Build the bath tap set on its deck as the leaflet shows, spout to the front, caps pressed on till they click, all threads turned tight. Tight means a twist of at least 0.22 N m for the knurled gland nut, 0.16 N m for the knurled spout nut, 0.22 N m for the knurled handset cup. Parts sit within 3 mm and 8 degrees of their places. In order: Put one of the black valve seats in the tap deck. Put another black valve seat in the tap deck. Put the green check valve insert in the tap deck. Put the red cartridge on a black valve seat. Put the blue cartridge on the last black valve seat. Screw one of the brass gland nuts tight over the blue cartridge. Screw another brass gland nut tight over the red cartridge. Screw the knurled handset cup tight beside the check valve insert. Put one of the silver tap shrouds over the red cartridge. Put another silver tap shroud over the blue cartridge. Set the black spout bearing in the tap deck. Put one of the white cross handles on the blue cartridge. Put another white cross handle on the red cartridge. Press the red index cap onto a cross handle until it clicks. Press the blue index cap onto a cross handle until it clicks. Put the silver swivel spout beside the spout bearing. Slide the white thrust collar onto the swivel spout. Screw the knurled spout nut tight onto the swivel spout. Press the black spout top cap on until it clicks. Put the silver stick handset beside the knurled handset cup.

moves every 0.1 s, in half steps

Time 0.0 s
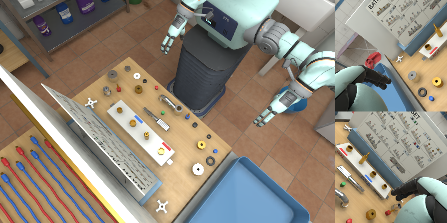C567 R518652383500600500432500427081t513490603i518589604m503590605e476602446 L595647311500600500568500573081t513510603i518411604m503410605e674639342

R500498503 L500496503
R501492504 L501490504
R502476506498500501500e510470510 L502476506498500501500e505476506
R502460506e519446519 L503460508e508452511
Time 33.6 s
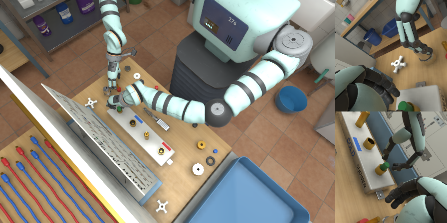C567 R457702367500600500475500403045t513511605i521568605m506568605e451627456 L462702336500600500600500491020t512476605i520444605m505444605e551639308

Lt500501500
hold
Lt500497500i500503500m500503500
Lt501495500i500505500m500505500
L500500503499498499500i500505500
Lt500495500i500506500m500505500
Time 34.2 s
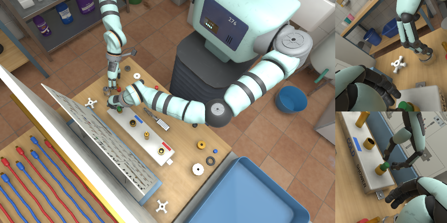C567 R457702367500600500475500403045t513511605i521568605m506568605e451627456 L462702336500600500600500492012t513473605i520448606m505448605e551639308

L500498503500500500500t500495500i500506500m500505500
Li500506500m500505500
L500502503t500495500i500506500m500505500
L500508503t500495500i500505500m500505500
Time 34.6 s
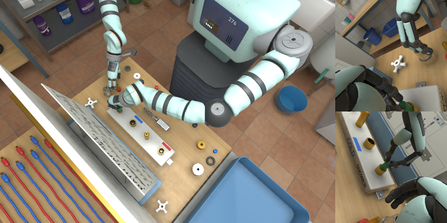C567 R457702367500600500475500403045t513511605i521568605m506568605e451627456 L462702336500600500600500492002t513468605i520454606m505454605e551639308

L501516501t500495500m500504500
L501522501t500497499i499504499m500502499
L503528503t501492497i498504498m500503498
L500530503m500503498
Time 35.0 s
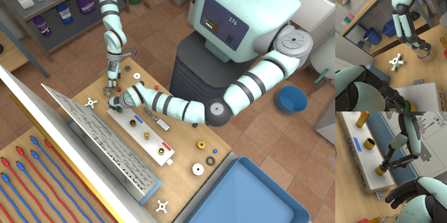C567 R457702367500600500475500403045t513511605i521568605m506568605e451627456 L462704335500600500600500492000t512468605i520458606m505455606e551640309

L501530501i499504498
L501532501t501490496m500504498
hold
L503528503t502488496i498505498m500505498
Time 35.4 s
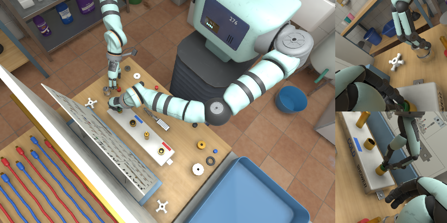C567 R457702367500600500475500403045t513511605i521568605m506568605e451627456 L462705335499600500600501492000t512468605i520458605m505455605e551641309

hold
L503522503
L503504503t502495498i500499500m500500499
L501488504t501508500i501488501m501489500
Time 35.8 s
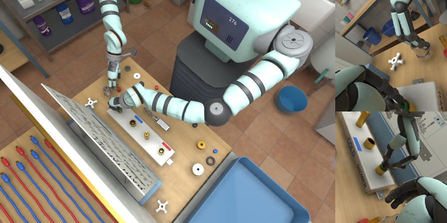C567 R457702367500600500475500403045t513511605i521568605m506568605e451627456 L462705335500600500600500491000t512467604i520456605m505454605e551641309

L504484504t501517500i501481500m501482499
L508488500t500519501i501481500
L513496499i499487499m500489500
L516498499
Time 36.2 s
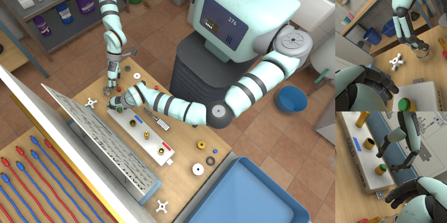C567 R457702367500600500475500403045t513511605i521568605m506568605e451627456 L464703335500600500600500492035t513484605i521437605m506437605e552640307

L517500494i499498500
L518500496
L516498496
L511500497
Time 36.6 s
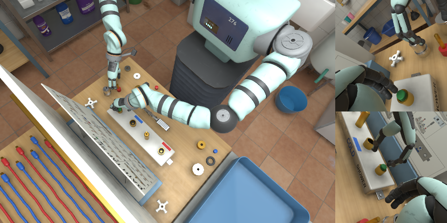C567 R457702367500600500475500403045t513511605i521568605m506568605e451627456 L468703333500600500600500492037t513486605i520436605m505436605e555640303

L506504500
L501508501
L500514503
L500518503
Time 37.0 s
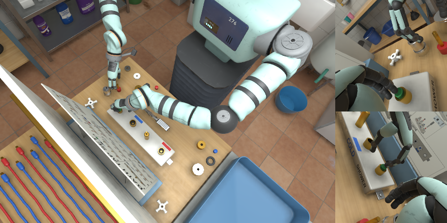C567 R457702367500600500475500403045t513511605i521568605m506568605e451627456 L468705333499600500600501492037t513486605i520437605m505436605e556641303

L500524503
L501530501
L503528503
Li501499501
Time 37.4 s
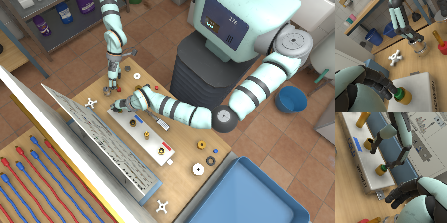C567 R457702367500600500475500403045t513511605i521568605m506568605e451627456 L468705333497600500600503492037t513486605i519436604m505436605e556642304

hold
hold
R497518503t500507500i499495500m499495500 L504506501t500504499i502494501m500496500e499490496
R497536503 L510486499t500504500i502493502
R499544501i500495500 L534468486
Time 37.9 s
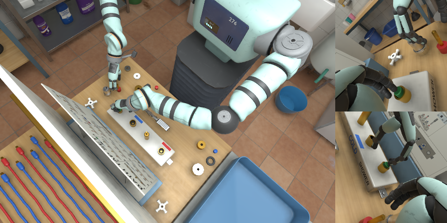C567 R457706367500600500475500403037t513515605i520564605m505565605e451630456 L469705333499600500600501492043t512488604i521432606m505433605e556641302

R500544503t500505500i500495500m500496500 L564454470500498497500i500499500
R503538503t500504500i500495500m500496500 L585458460499494499500i499502499
R503532503t500504500i500495500m500496500e503520486 L592468456499492499500
R501524504t500504500i500495500m500496500 L593476454501492499500
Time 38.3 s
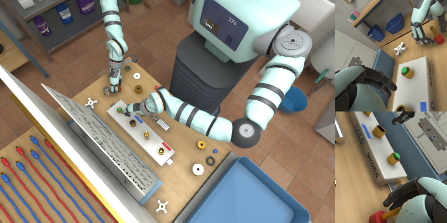C567 R457715367500600500475500403027t513520605i520559605m505560605e452636454 L485696324499600499600501496046t512490605i520432605m505432605e571635290

R497514503t500505500i500495500m500496500 L593478454501492499500
R500506503i500495500m500496500 L592480456500490497500
Rt500504500i500495500m500496500 L592480456500488497500
Rt500504500i500497500m500496501 L593482454500488497500
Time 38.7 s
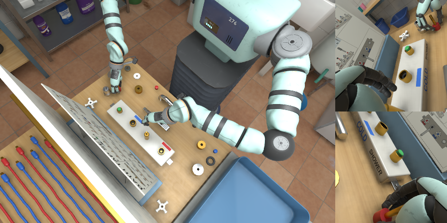C567 R457717367500600500475500403019t513523605i520554606m505556605e452637454 L505692314500600500600500503045t512490605i520432605m505432605e592630281

Rt500499500i500500499m500496501 L593482454500490500500e602462483
Rm500495500 L593484454500490500500
Rt500502499i500498499m500499499 L593484454500490497500
Rt501512497i499495499m500497498 L595484453500490497500
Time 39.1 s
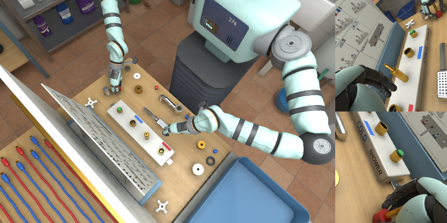C567 R457717367500600500475500403018t513522605i520553605m505552606e452637454 L526689303500600500599500511045t512490605i520432605m505432605e614623279

R500496503t501519494i499492498m500495497 L595484453501490499500
R501480501t501516496 L593484454500490500500
R510464499t501516495i499491498m500493497 L590484454499490499500
R538456487500498500500 L582486460
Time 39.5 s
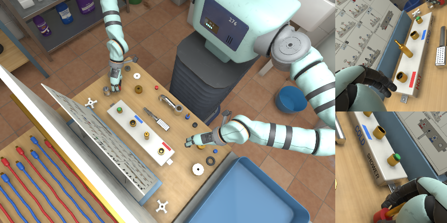C567 R458713366500600500475500403014t513526604i521553605m505553605e451635454 L546685292500600499598501519045t512490605i520432605m505432605e635612284

R566456473500496500500t502516495m500492497 L571490466501496499500
R579462460500494500500t502517494i498491497 L552492476501496499500
R583468450500492500500t502520493i497490496m499491496 L532494484
R580472442500492497500t503522492i497488496m499490496e498520419 L514498494
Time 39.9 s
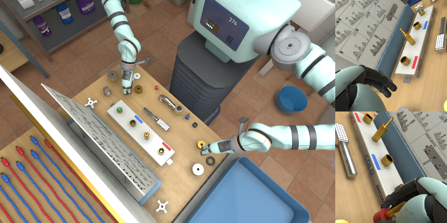C567 R475704358500600500479500402014t513526604i521552605m505553605e451637446 L559684285500600500598500521045t512490605i520432605m505432605e645605290

R576476437499490499500e502518409
R572478430500490500500
R568480426500490500500
R563482422499488499500
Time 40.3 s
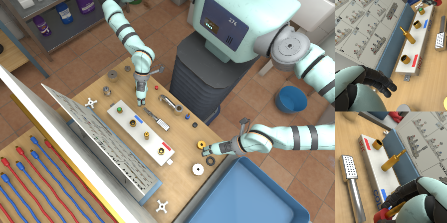C567 R491700342500600501486501401013t513526604i520552606m505552605e452641426 L559684285500600500598500521045t512490605i520432605m505432605e646605290

R558484419499488499500
R551484415500490500500
R545486412499490501500
R542490409497490500500
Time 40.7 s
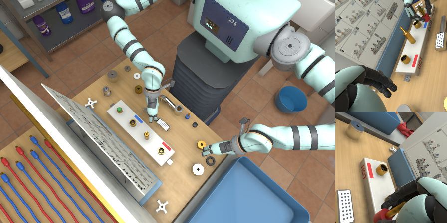C567 R502697322500600501495501400013t513526604i520552606m505552605e459642406 L559684285500600500598500521045t512490605i520432605m505432605e646605290

R536492407499490499500e553490409
R529494405497490500500e560488413
R524498405497492500500
R517504415497494500500
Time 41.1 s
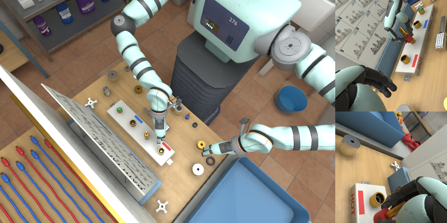C567 R510696301500600501502501400013t513526604i520552606m505552605e472640388 L559684285500600500598500521045t512490605i520432605m505432605e645605290

R510512428497496500500
R503518455497498500500
R500520480
R497512494
